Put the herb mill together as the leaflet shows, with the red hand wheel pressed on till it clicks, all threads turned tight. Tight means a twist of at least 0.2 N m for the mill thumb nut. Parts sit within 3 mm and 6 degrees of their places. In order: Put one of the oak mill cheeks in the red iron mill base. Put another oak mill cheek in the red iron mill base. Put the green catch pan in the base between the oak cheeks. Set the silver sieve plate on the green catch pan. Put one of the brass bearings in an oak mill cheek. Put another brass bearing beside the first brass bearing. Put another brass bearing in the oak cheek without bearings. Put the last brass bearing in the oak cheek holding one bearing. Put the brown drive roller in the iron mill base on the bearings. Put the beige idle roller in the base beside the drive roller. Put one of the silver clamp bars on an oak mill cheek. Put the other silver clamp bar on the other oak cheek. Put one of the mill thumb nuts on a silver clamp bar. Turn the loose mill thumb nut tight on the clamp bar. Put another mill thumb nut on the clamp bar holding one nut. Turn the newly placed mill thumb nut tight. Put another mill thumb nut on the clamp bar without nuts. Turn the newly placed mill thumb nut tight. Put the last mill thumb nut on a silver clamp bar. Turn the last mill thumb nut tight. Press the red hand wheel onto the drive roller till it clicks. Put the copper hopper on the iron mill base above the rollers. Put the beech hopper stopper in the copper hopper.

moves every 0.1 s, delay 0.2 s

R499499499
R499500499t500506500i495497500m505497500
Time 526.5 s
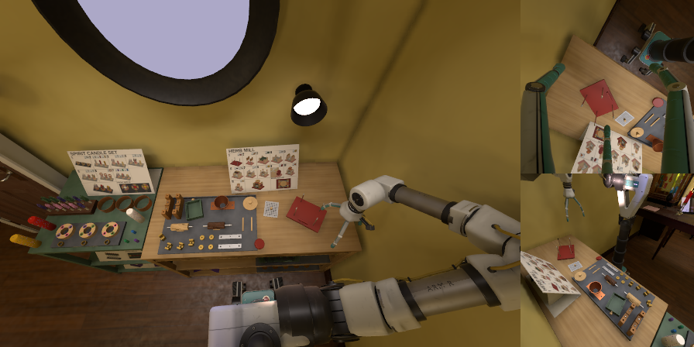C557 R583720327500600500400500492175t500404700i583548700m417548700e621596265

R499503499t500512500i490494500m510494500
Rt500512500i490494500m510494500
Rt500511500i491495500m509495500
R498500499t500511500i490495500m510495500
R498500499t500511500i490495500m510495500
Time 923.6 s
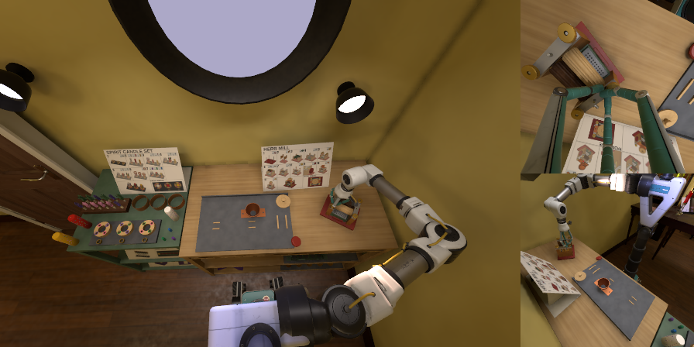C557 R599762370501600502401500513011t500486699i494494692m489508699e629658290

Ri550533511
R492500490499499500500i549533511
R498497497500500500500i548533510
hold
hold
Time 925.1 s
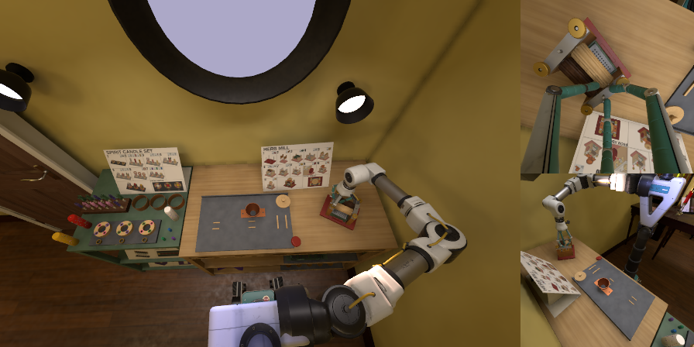C557 R601761373501600505401501515026t500476699i509506697m480512699e629658290

R491500490
hold
Ri546530503
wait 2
R484502482497496501500t500501500i516509504m501499500
R478503474495491501500t500505499i504501501m507496499
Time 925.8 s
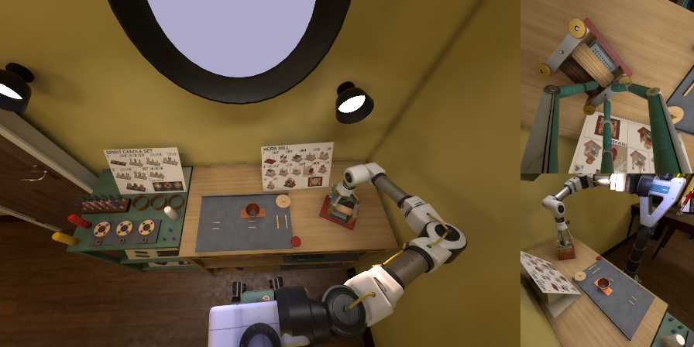C557 R601761373501600505401501515034t500473699i513509698m476514699e629658290

R474504470495474501500t500511497i497498498m513493496
R478501472495456500500t500502500i519511505m502499500
R483498478496441501500i532519510
R492502486497434500500i536523513
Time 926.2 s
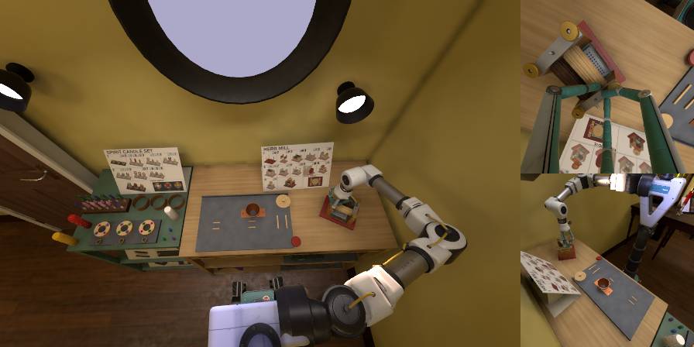C557 R596762368500600502400500502016t500481698i494495689m485509697e629658290

R498506493498431500500i532520510
R500506497499430500500i517511504e500501500
R499501498500430501500t500505500i494496499e500499500
R498499498500433501500i487492497
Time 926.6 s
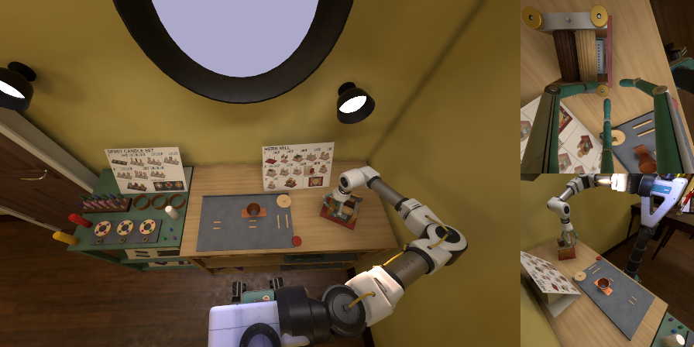C557 R596762366500600499416500446044t500473700i529518702m480511699e632659290

R498499498500451501500t500505499i489493498
R499499497500470500500t500505499
Rt500505499
Rt500505499
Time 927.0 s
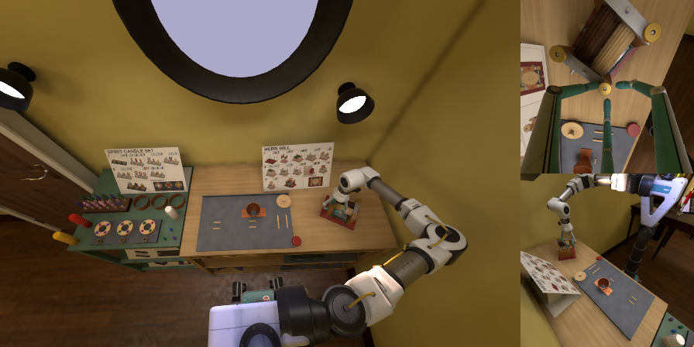C557 R595762366500600499473499404036t500475700i522513700m480511699e632658290

hold
hold
R501499500500501500500t500505498
R503498503
R504498503
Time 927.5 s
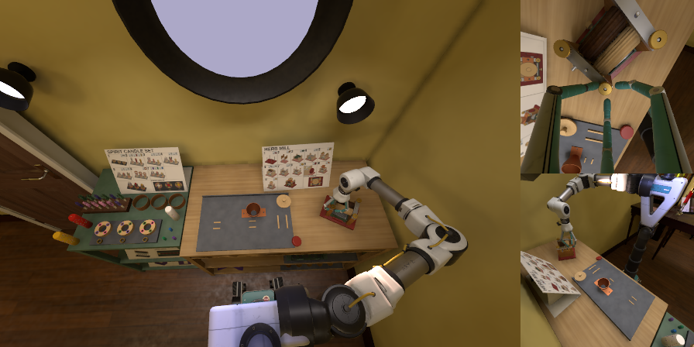C557 R596762366500600500480500402035t500476700i521512700m480511699e632658290

hold
hold
hold
Rt500500501
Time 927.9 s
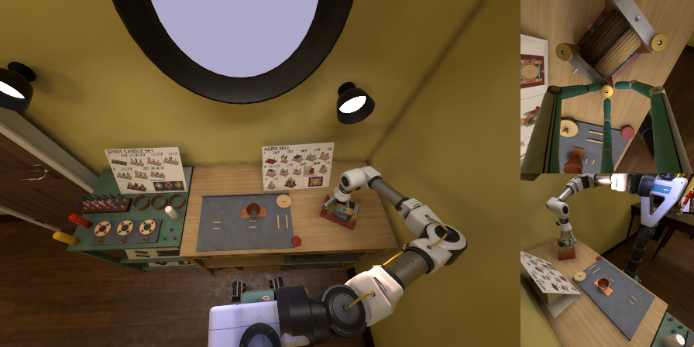C557 R597762367500600500480500402032t500479698i521512700m480511699e632659290

Rt500499501
Rt500498501i497498500m502499500
Rt500498500i493496500m504498500
Rt500498500i496497500
Ri496497500m504498500
Ri496498500m504498500
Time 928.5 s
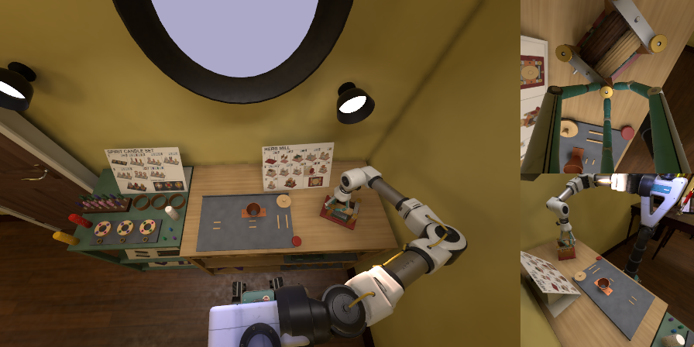C557 R597762367500600500479500402030t500478699i518510700m482511699e632659291

Rm504498500
Rt500504499i494497498m505497498
Rt500516495i480489491m519489492
Rt500528489i465480481m534480482
Rt500535485i455474473m544474474
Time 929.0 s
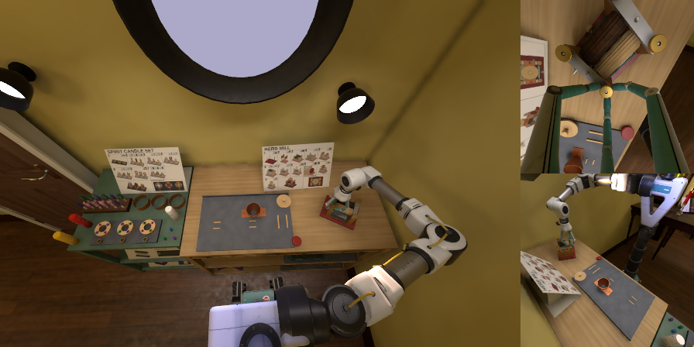C557 R597762367500600500479500402023t500479699i515508700m486508699e632659291

Rt500533486m544474474
Ri455475473
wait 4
R498497499
hold
hold
R498496499500503500500
R498496499500506500500
R498497499500508500500
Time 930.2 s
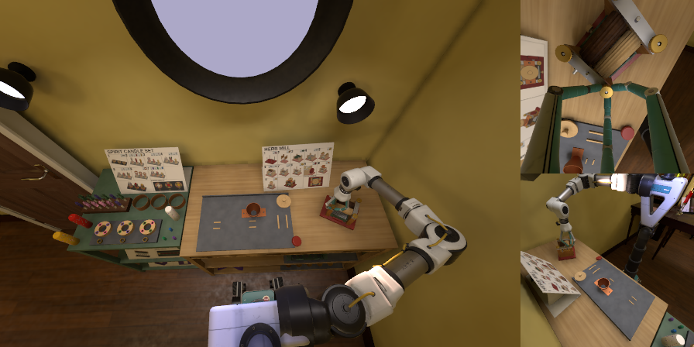C557 R597762367500600499479499402019t500482697i513507699m487508698e631659291

R499497499500509500500i454477473
R499497499501510500500
R499497498501510499500
R499497498501510499500
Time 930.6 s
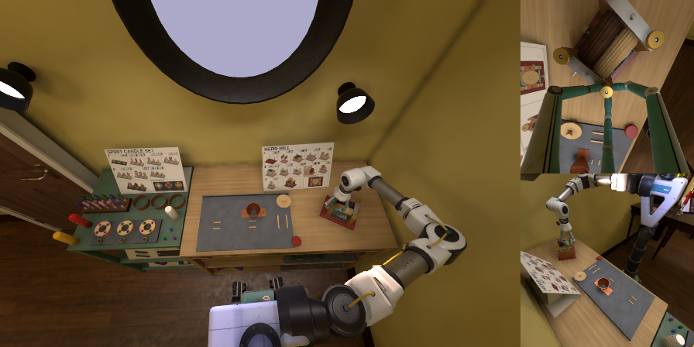C557 R597762367500600499473499404019t500482697i514506699m488509698e631659291

R499497498500510500500i452479473m540471474
R499497498500510500500
R499497498500509500500i451481473
R499497498500508500500i451482473m538470475
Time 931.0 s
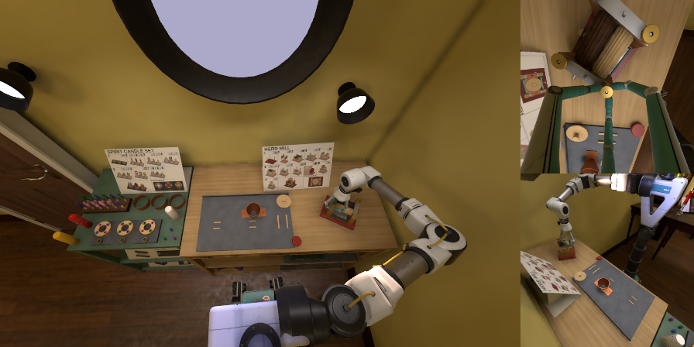C557 R597762367500600500462500407019t500482697i515505699m490510698e632659290

R499497498500506500500
R498497499500505500500i451484473m539468474
hold
R498497499500503500500i450485473m538466474
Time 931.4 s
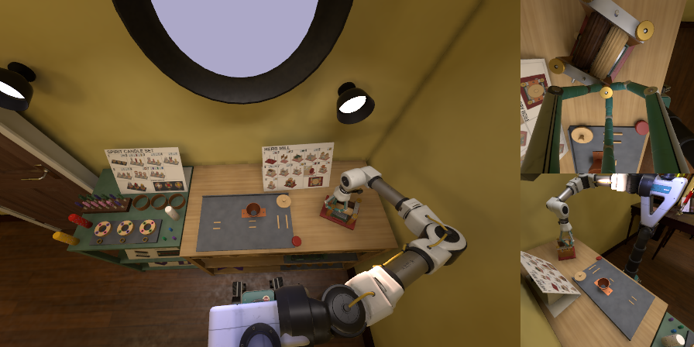C557 R597762366500600499455499411019t500482697i514504699m489511698e631659290

R498497499501503500500
R498497499501505500500
R499497499501507500500i453481474m537465474
R499497499500509500500i457477475
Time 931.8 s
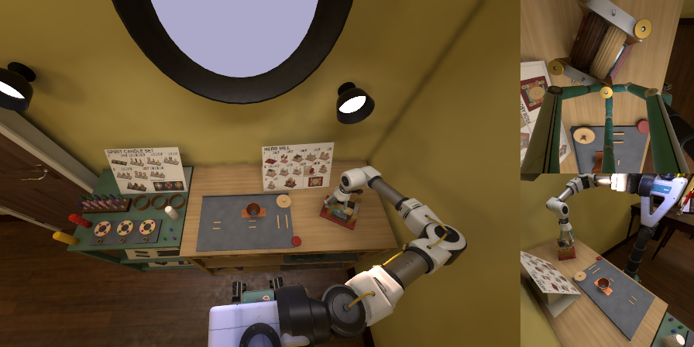C557 R597762367500600499452499412019t500482697i510511698m490511698e631659290

R501497497499510499500i478472482m537469475
R501500492499508499500t500527490i495482494m532496486
R501500492499506499500t500520494i502487499m526501491
R500502493499504500500t500496503i518497510m504514504
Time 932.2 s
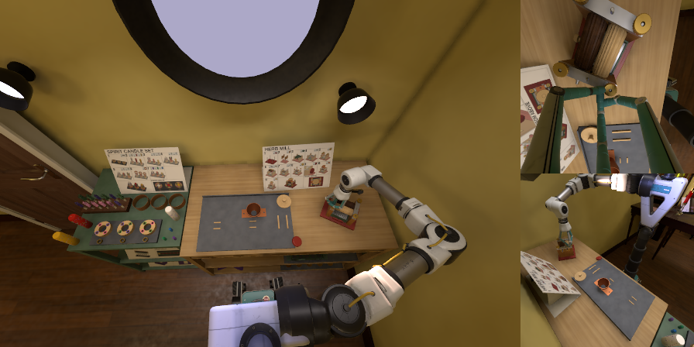C557 R597762367500600500446500416019t500489694i478501685m495487691e632659289

R500503493t500496505i530513513m490513507
Ri527510509
Rt500497503i522506505
Rt500498502i520504506m501510502
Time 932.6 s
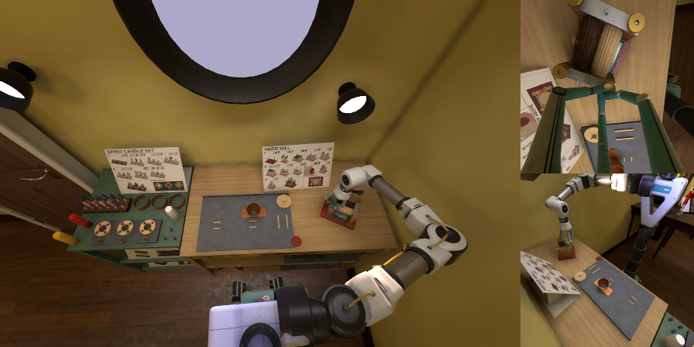C557 R597761368500600501441500419009t500489697i491503694m491491695e632659290

R500499500500500500500i520503505m503508500
Ri521502506
Ri520503506
Ri516502505
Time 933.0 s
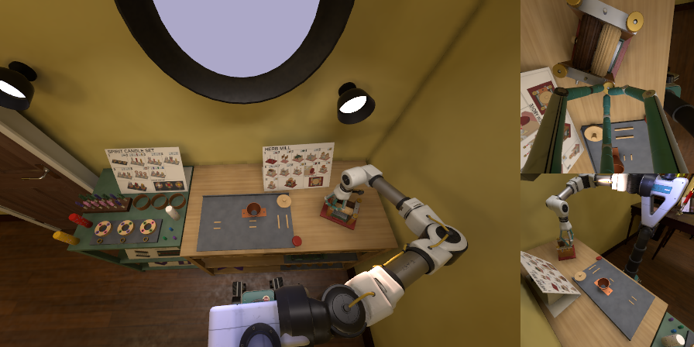C557 R597760368499600501441500419012t500486700i507506697m488507700e633659291

R501502497t500501499
R499499499500500500500i513502504
hold
hold
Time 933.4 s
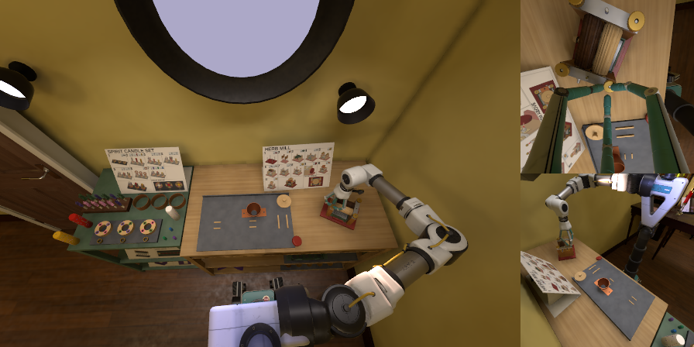C557 R597759369499600501441500419016t500486700i514507699m488507699e633658291

Ri508502503
R501501497i506502502
R499499499500500500500i504502502
Ri503501501
Ri501501501
Ri499501500
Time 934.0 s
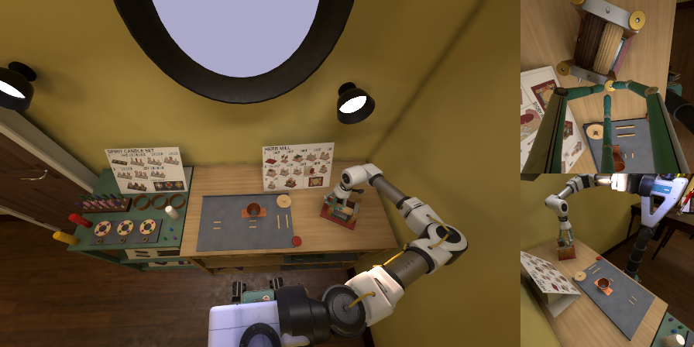C557 R596758369499600502441500420019t500486700i518508701m488507699e632658291

R499498499i498500500
Ri497500500
Ri496500499
Ri496500499
Ri496499498
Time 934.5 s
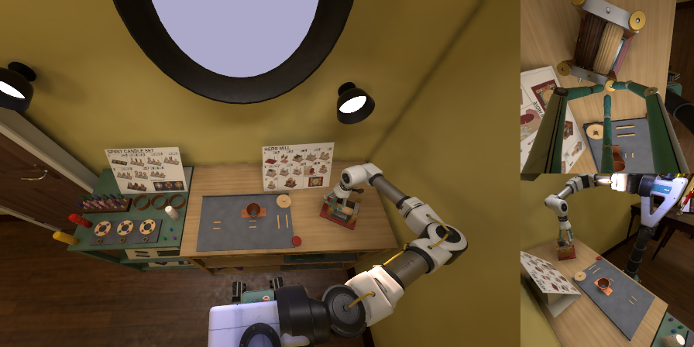C557 R596758369498600501441500420018t500486700i516508702m488507699e632658291

Rt500498500i499500499m498501501
Rt500492500i505503499m493504500
Rt500487500i511506500m489506500
Rm490505500
hold
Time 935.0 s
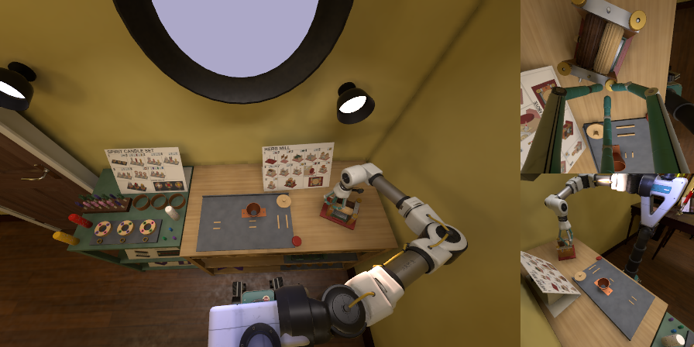C557 R596758369498600501441500420024t500481700i516509700m484509699e632658291

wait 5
R499500498500500499500
hold
hold
hold
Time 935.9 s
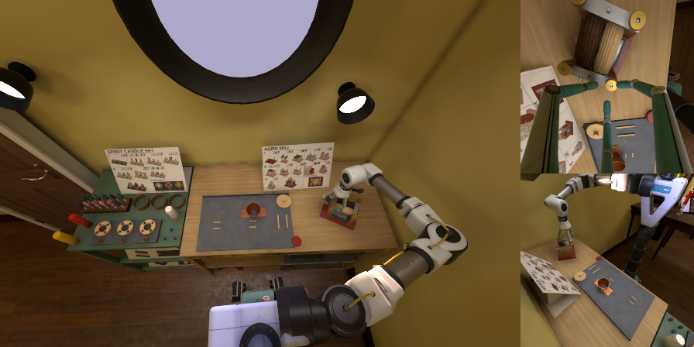C557 R596758369499600502441500420041t500473700i523513700m476513700e632658291

hold
R502505495499497500500t500501500i498499500m501499500
R505511492499492499500t500507498i490495497m509495497
R506514491499475499500t500503500i498499500m502499500
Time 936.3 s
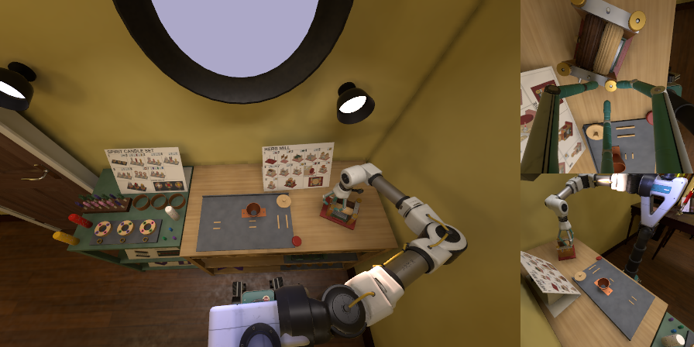C557 R596759369499600501441501420041t500473700i523513700m476513700e632658291

R506512492499457499500t500506498i493496498m507496498
R503508495499443499500t500499501i503501501m498502501
R501504497499436500500
R500501498500433500500i504502501m497502501
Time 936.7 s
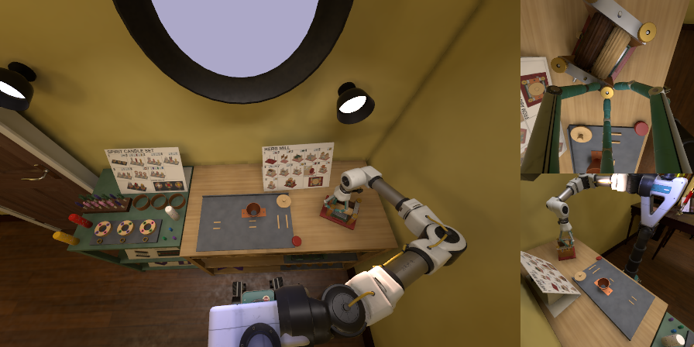C557 R598763367500600500465500406028t500479698i517510698m482510698e632659290

R499501498500431500500t500497502e500500500
R499501499500431500500t500497501
R498501498499434500500t500496501
R498501498499451500500
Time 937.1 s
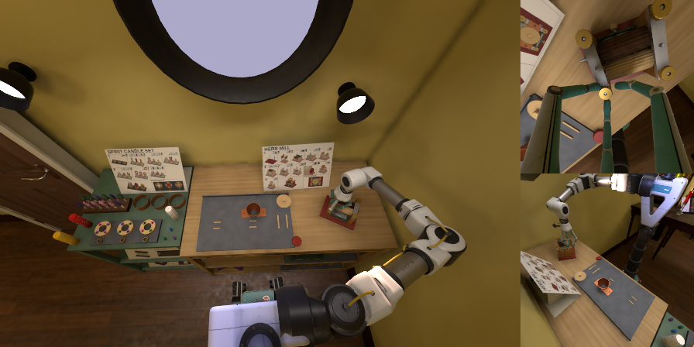C557 R598763367500600500534500406033t500479699i520512699m480512699e632660290

Rt500499500
R499498499t500501500
hold
hold
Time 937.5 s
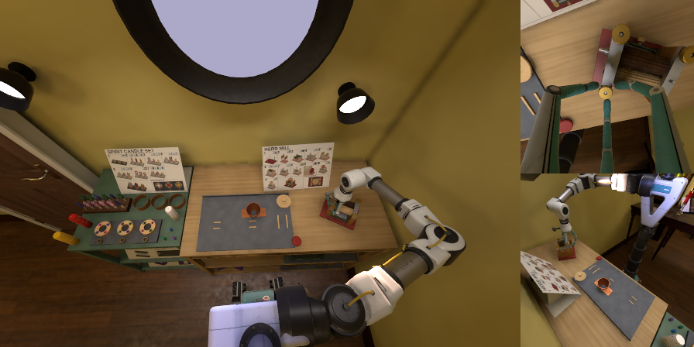C557 R598764367500600499574499433035t500475700i520512699m480512699e632660290

hold
R497496500
R496494500
R496493501
R497495500500501500500
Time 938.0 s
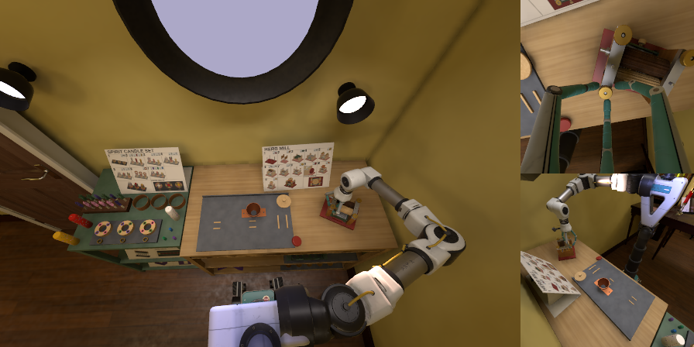C557 R598764367500600499576499435035t500476700i520512699m480512699e632660290

hold
hold
hold
Rt500503500i498499501m501499501
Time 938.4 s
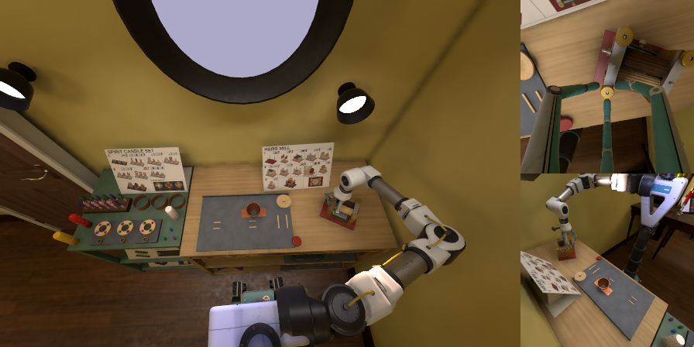C557 R597762367500600499576499435035t500476700i520512699m480512699e632660291

Rt500505500i493496501m506496501
Rt500505500i496498500m509495500
Rt500505500i495497500m505497500
Rt500505500i498499499m501500499
Rt500507498i490494497m510495497
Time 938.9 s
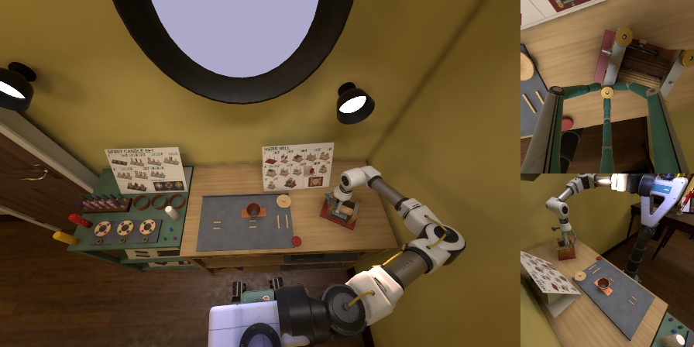C557 R597762367500600499576499434025t500481700i516509700m484509700e632660291

Rt500517493i477487490m524486490
Rt500519492i474485488m527484488
Rt500517493i475486489m525485489
Rt500518494i475486489m525485489
Rt500519493i473485488m527484487
Rt500521492i471485487m529483486
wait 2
R499498499500503500500i470484486m529482486
R499498499500505500500
R499498499500508500500
